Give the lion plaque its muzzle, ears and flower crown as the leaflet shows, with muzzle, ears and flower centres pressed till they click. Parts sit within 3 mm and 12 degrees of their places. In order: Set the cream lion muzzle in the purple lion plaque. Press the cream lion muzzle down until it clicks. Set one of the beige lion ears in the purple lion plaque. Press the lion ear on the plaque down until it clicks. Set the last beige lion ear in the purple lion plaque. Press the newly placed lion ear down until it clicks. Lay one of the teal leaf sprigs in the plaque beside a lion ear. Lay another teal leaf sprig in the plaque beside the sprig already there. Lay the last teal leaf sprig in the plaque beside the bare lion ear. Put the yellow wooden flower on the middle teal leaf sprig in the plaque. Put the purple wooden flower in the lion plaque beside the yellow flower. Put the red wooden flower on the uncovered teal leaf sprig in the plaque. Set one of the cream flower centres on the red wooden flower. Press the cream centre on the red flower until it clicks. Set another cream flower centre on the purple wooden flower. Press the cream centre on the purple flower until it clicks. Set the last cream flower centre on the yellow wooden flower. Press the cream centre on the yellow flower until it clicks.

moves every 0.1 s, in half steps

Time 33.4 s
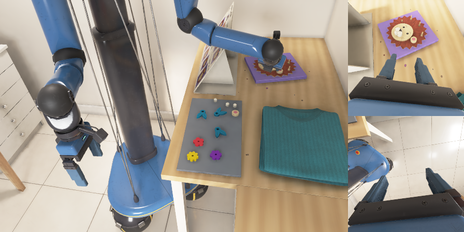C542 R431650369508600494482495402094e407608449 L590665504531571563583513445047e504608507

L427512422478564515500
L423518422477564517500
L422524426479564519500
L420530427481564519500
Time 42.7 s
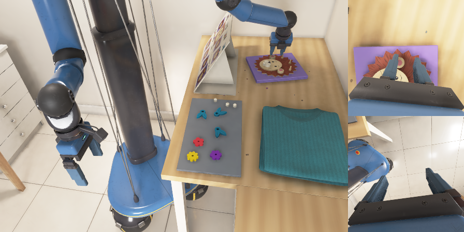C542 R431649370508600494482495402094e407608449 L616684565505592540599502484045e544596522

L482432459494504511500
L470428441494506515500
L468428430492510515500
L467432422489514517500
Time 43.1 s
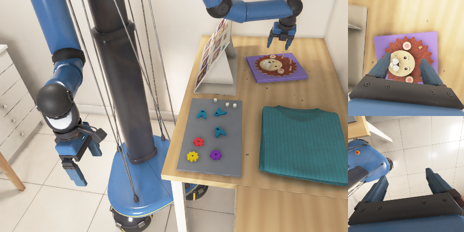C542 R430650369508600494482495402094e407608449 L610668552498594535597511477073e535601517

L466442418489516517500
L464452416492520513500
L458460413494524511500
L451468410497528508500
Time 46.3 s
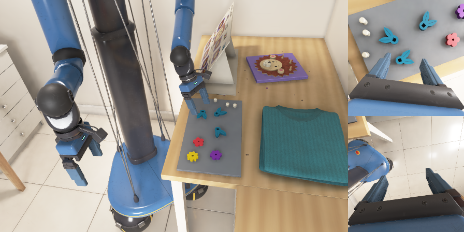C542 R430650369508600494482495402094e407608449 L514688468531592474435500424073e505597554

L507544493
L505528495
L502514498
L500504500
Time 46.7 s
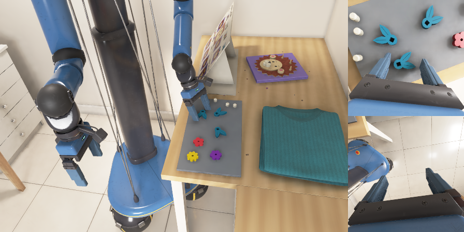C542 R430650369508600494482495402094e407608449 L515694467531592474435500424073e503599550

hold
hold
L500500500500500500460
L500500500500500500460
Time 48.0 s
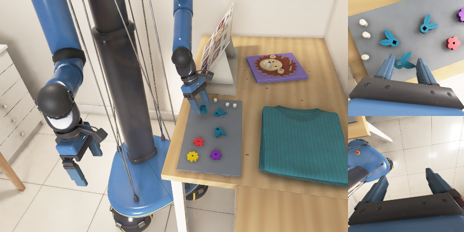C542 R431650369508600494482495402094e407608449 L517686467532591475438500422054e501597554

L555436512500468498500
L564436518503466494500
L567442522505464493500
L571450525509464491500
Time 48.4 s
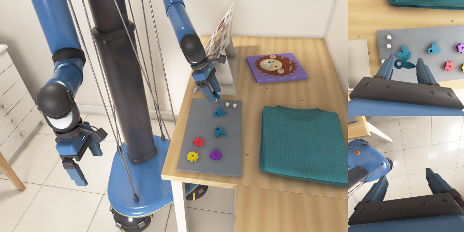C542 R430650369508600494482495402094e407608449 L530672471539591485460502408054e487596554

L573462525515466492500
L575470527519468493500
L574476529519468493500
L574478529519468495500
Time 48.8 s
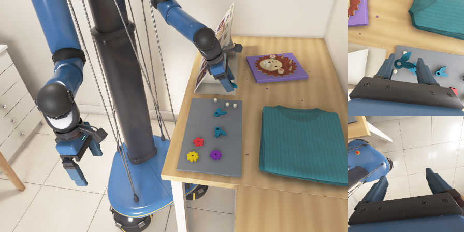C542 R430650369508600494482495402094e407608449 L546665477544589506485515402054e480600542

L574480531519468497500
L578480536519468497500
L583482541516466500500
L587482543510466501500
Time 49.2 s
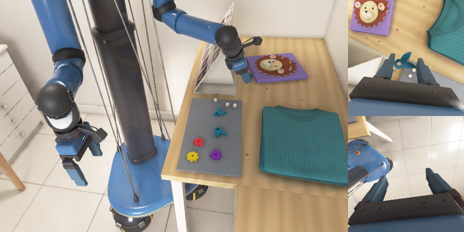C542 R430650369508600494482495402094e407608449 L563660486540587528509527404054e483605526

L590482548504470503500
L589484552497472504500
L587488556491474503500
L587492556488478502500
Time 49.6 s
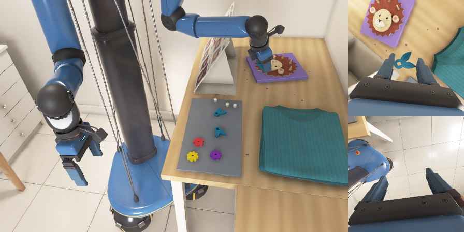C542 R430650369508600494482495402094e407608449 L582657497531589534529526408054e493608513

L586498557484482500500
L584504561484486500500
L582512561484488500500
L582522561484488500500
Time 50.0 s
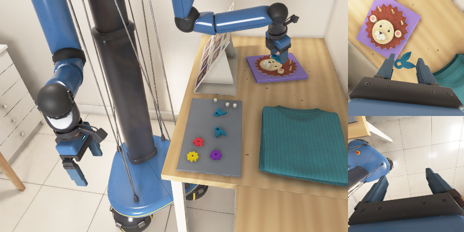C542 R430650369508600494482495402094e407608449 L601658510526593526540514409054e506608508

L578534560486490498500
L572546557489494494500
L569556555493496491500
L565562552496496487500
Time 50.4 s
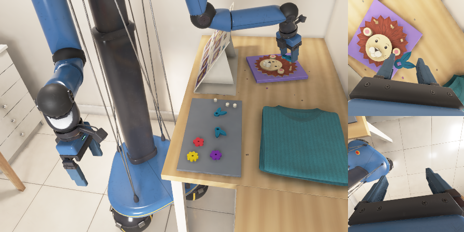C542 R431650369508600494482495402094e407608449 L617668524527594519545505411054e521606510

L559564549498498486500
L550562544500500486500
L531546525500500490500
L511528506
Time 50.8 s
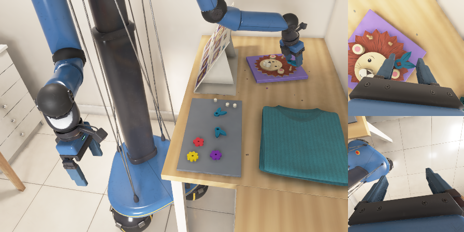C542 R431650369508600494482495402094e407608449 L627681533535592519547500412054e530603513

L502514498
hold
L498500498
hold
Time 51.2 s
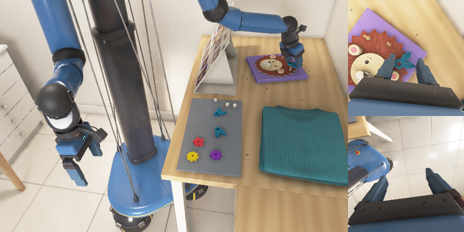C542 R430650369508600494482495402094e407608449 L627683533536591519547500412054e531602513

hold
hold
hold
L507502497500504500500
L511504496500506500500
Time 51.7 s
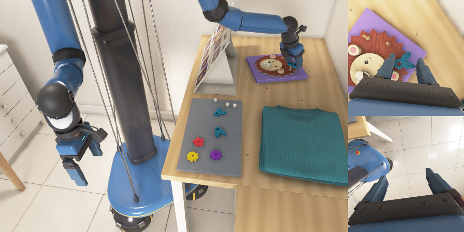C542 R430650369508600494482495402094e407608449 L628683533536591518546500411054e532602513

L509504497500504500500
L504506499
L500510500
L500514500
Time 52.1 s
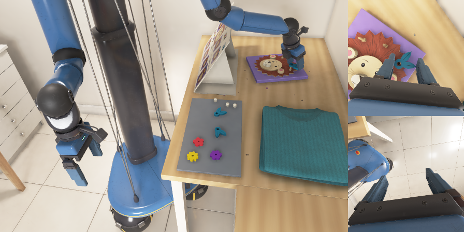C542 R431650369508600494482495402094e407608449 L629685532536591518544500410054e534601514

L500520500
L500524500
L500522500
L500516500
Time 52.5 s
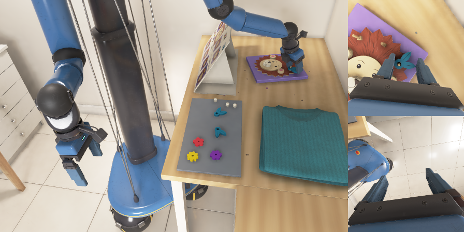C542 R430650369508600494482495402094e407608449 L629689532536591518544500410054e536600514

L500510500
hold
hold
L500502500500500500513
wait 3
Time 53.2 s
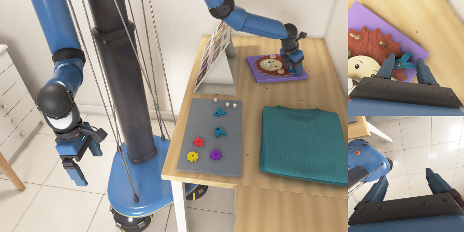C542 R430650369508600494482495402094e407608449 L629690532536591518544500410054e537600514

hold
hold
L500488502
L500466502
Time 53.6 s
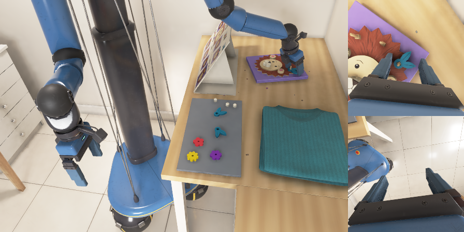C542 R430650369508600494482495402094e407608449 L629690532536591518544500410067e536600514

L493444491499502504500
L478434470496502512500
L464428454496504514500
L457426447496506512500
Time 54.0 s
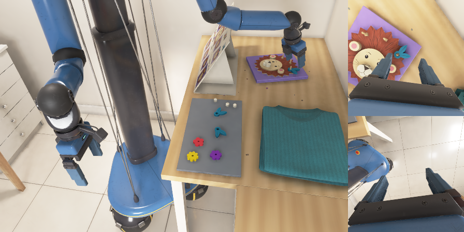C542 R431650369508600494482495402094e407608449 L625676527531594515542501409067e528603512

L452430442497508506500
L449436438500510500500
L443444433501510496500
L438456428501510494500
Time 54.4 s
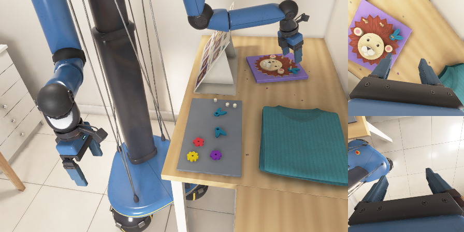C542 R431650369508600494482495402094e407608449 L613661513532594513536501407067e515607509

L437470424501512492500
L435482421503512492500
L435492421505510495500
L435500421507510495500
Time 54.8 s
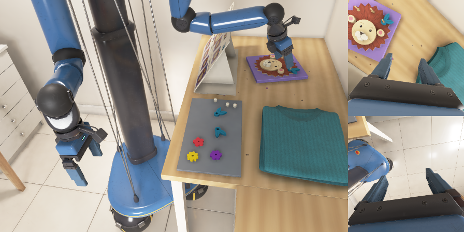C542 R430650369508600494482495402094e407608449 L599656496538592513528502404067e500608509

L433504421505512493500
L433506421501514490500
L431508421498518488500
L429508423494520489500
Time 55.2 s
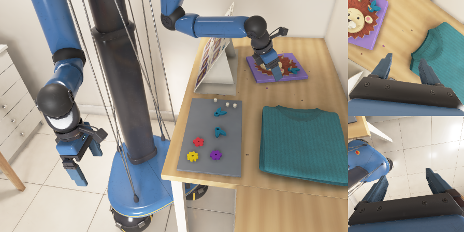C542 R431650369508600494482495402094e407608449 L584657478546588510518502402067e490608516

L427508422488522488500
L427510422484524487500
L431510431484522487500
L444508445485520490500
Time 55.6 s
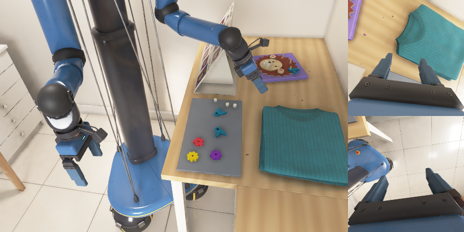C542 R430650369508600494482495402094e407608449 L568659462555583494501492400067e485606527

L463504464489514494500
L484502483
L497502495498502500500
hold
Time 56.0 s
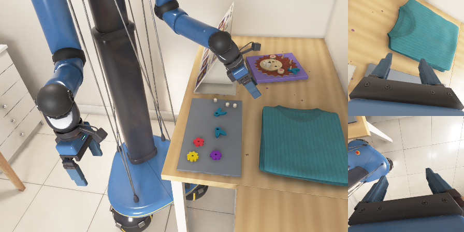C542 R430650369508600494482495402094e407608449 L563660457557581487495487401067e485605530

hold
R500504500 L500504500
R500516500e500518500 L500516500e498518500
R500530502e500534500 L500530500e498532500
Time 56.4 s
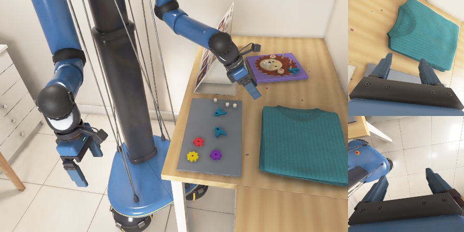C542 R430651369508599494482495402094e407609449 L563662457557581486495487401067e485606530

R500532500e500536500 L500532500e498536502
R500522498e500524500 L500522500e498524500
R500508500
hold
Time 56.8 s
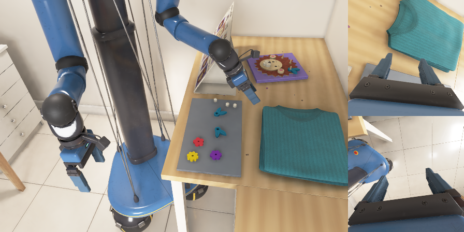C542 R431656369508600494482495402094e407615449 L563667457557581487495487401067e485612531

hold
hold
hold
L475506488501506504506
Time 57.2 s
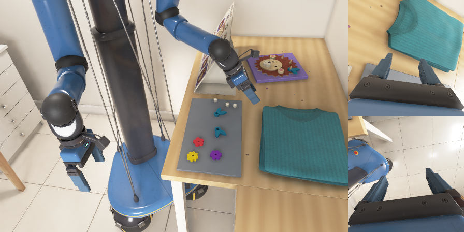C542 R430656369508600494482495402094e407615449 L563666457557581486495487401067e485611531

L449514474503510509500
L432520468504512511500
L424522464506512511500
L421524462508512511500
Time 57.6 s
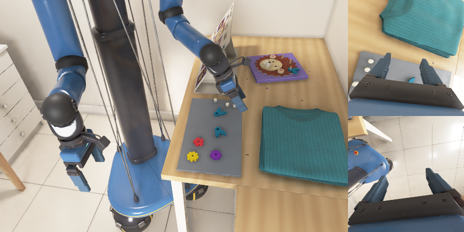C542 R430656369508600494482495402094e407615449 L549670450550586485487490401073e490612533

L421528462512512512500
L424540466513508510500
L432548470511506510500
L447546476509504509500
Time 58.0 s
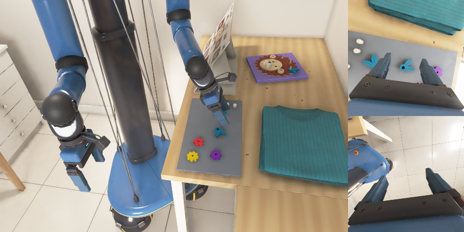C542 R431656369508600494482495402094e407615449 L533679443543590490481498402073e497613527

L462540484505502507500
L479522493
L494506497
hold
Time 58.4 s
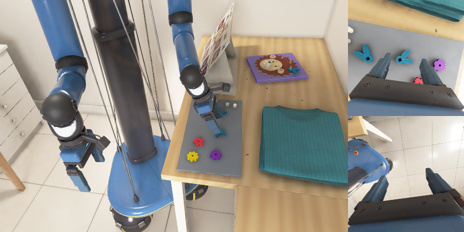C542 R430656369508600494482495402094e407615449 L528684441540591491480500402073e498614524

hold
L504526499
L509550497502500500500
L509544497
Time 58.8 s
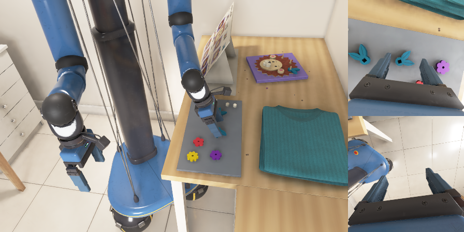C542 R430656369508600494482495402094e407615449 L529690440540591492480500402073e498614521

L504528499
L502514500
hold
hold
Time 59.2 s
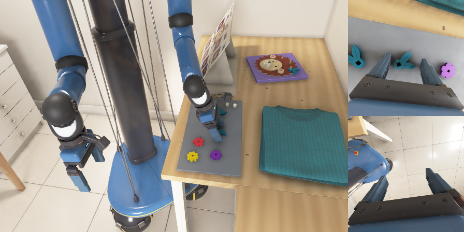C542 R430656369508600494482495402094e407615449 L530694440540591492480500402073e498614520

L500498502500500500460
L500500500500500500460
L500500500500500500460
hold
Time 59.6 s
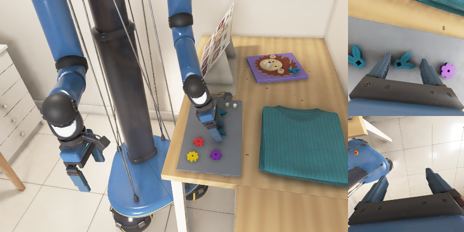C542 R430656369508600494482495402094e407615449 L530694440540591492480500402067e498614520

hold
L500500500500500500460
L500500500500500500490
L500498500500500500490
L500496500500500500490
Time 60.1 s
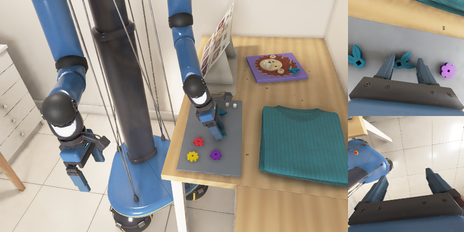C542 R430656369508600494482495402094e407615449 L530694440540591492480500402054e498614520

L500476500
L502456500500498502500
L513452508499490508500
L526454516500478512500
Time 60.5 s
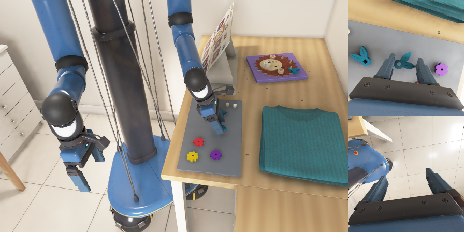C542 R430656369508600494482495402094e407615449 L531686441538592493483499401054e497614522

L539454524502470514500
L550452530504466515500
L567454540507466509500
L580460548510466503500
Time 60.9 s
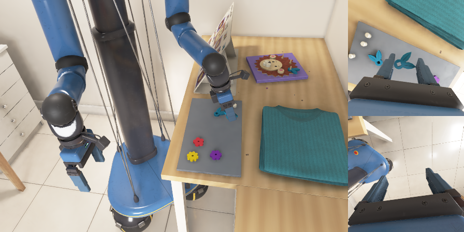C542 R430656369508600494482495402094e407615449 L542676448528596503508501400054e495614520

L587472554514466500500
L588480558518468499500
L586484557522468501500
L584486557521468505500
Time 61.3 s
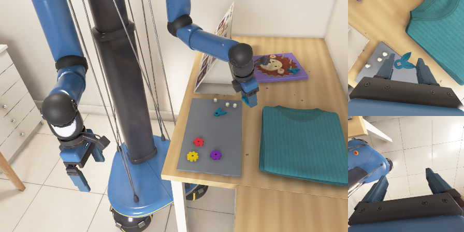C542 R430656369508600494482495402094e407615449 L561670460524595521532513406054e498615511

L579488554521470507500
L575490554521470509500
L573490553521470511500
L571490555520472513500
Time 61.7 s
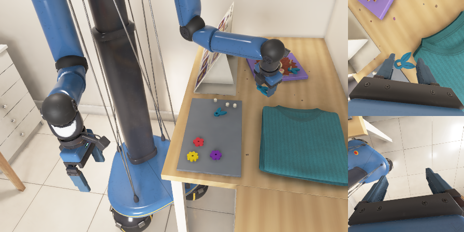C542 R430656369508600494482495402094e407615449 L578668472509592539551529419054e511614500

L574490558521472511500
L578490562521472511500
L577492568519474509500
L576494574516476504500
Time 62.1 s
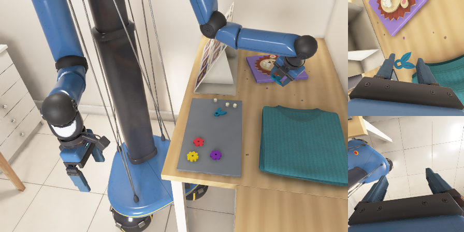C542 R430656369508600494482495402094e407615449 L594666486491585552563545437054e530608493

L573496578510478500500
L569500581503480494500
L566504583496482489500
L562506584490482484500
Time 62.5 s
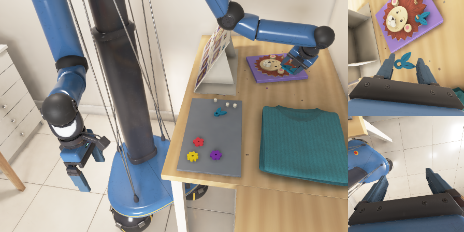C542 R431656369508600494482495402094e407615449 L610667504484584552574545449054e544602496

L560510586485484480500
L558514588481486477500
L557518590484488473500
L555522591486490470500
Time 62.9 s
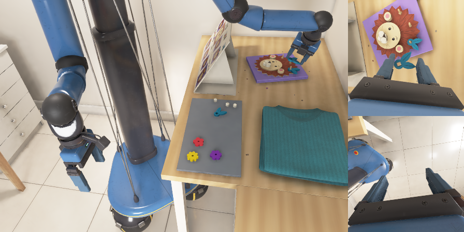C542 R431656369508600494482495402094e407615449 L623670524493592539585526455054e548601506

L549530590492494471500
L543536589496496471500
L536538584500498472500
L527538573502502476500
